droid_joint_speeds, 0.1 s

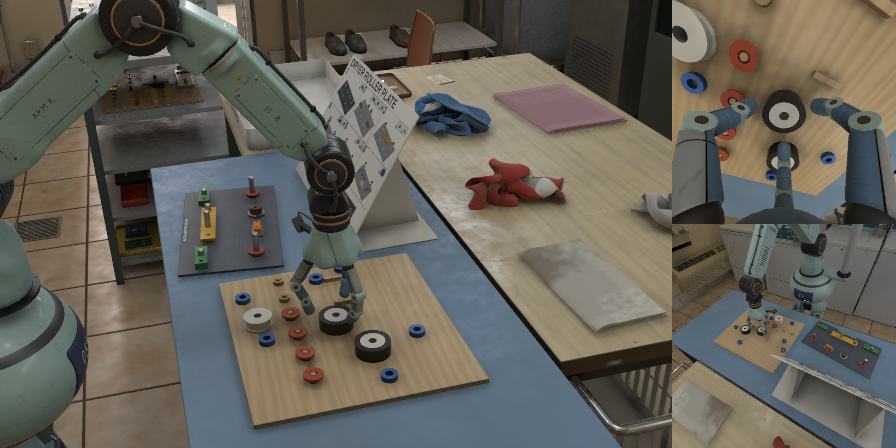R joints 7 40 98 1 38 -2, 520 -65 912, 0 1 -100, 99 -10 0, 68, tips 0 -42 147, 37 21 146, -36 21 147. Torso joints 321. Base. Camera 260 -1212 1685, 20 86 -47, 97 -25 -4

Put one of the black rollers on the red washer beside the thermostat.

[0.01, 0.04, -0.01, 0.00, -0.02, -0.10, 0.52, 0.000, 0.000, 0.000, 0.000, 0.000, 0.000, 0.000, 0.000, 0.000, 0.000, 0.000, 0.000, 0.00]
